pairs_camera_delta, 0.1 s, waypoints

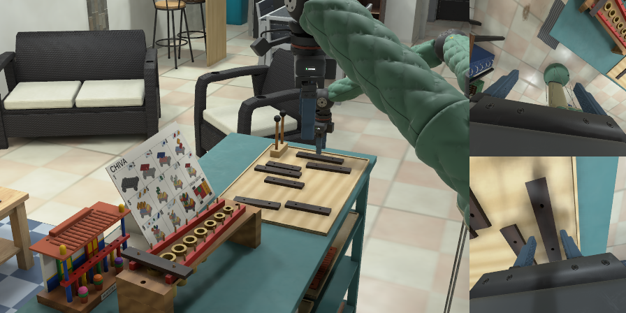R 345 -32 2393, 1 91 41, 41 -38 83, 48. L 125 -65 1045, 0 91 40, 7 -40 91, 110. Base. Camera 1003, 0 -91 -41

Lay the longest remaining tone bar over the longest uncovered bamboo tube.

R: position x=-2 y=+15 z=+9 | L: position x=+0 y=+0 z=+0 rotation rx=+0.1 ry=+0.0 rz=+0.0 | base forward=+0 left=+1 turn_left=+0.0
